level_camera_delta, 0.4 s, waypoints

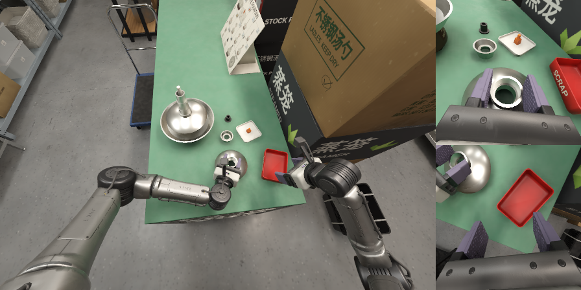R 246 554 168, -28 88 38, 80 0 60, 74. L 59 649 237, 32 32 89, 94 0 -33, 49. Base. Camera 715, 0 90 43, 100 0 0

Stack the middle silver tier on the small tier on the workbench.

R500501500 L500501499499500500524 B500500500
